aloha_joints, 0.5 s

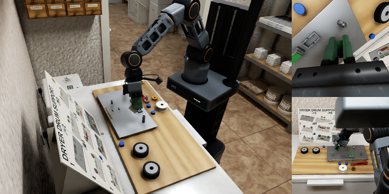R joints -1 31 93 29 53 22, 570 84 94, 11 39 -91, 60 71 38, 13. Torso joints 458. Camera 1056 629 657, -57 -58 -58, -74 67 6
[-0.020, 0.534, 1.628, 0.515, 0.919, 0.385, 0.14, 0.458]

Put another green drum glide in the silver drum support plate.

[0.136, 0.510, 1.791, 0.922, 0.995, 0.755, 0.07, 0.458]
